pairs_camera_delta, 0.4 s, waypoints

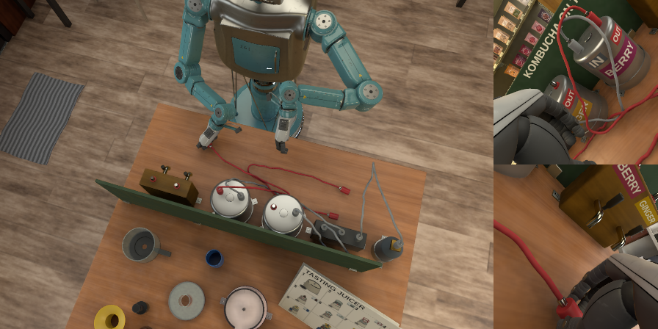R -171 -93 1739, -10 18 98, -72 67 -20, 17, tips 16 31 124, 20 63 125, 2 63 125. L 149 -81 1520, 23 43 87, 29 -88 36, 32, tips 15 -23 125, 21 -70 125, 4 -71 125. Base. Camera 2409, -5 -32 -94

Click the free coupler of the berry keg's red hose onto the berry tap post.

R: position x=-37 y=+12 z=-103 rotation rx=-20.0 ry=+14.1 rz=+1.3 grip=-15 thumb thumb_x=+7 thumb_y=+50 thumb_z=-31 index index_x=-1 index_y=-33 index_z=-18 middle middle_x=+3 middle_y=-19 middle_z=-9 | L: rotation rx=+0.1 ry=+0.0 rz=+0.1 grip=-1 thumb thumb_x=+0 thumb_y=+0 thumb_z=+0 index index_x=+0 index_y=+0 index_z=+0 middle middle_x=-1 middle_y=+0 middle_z=+0 | base forward=+0 left=+0 turn_left=+0.0
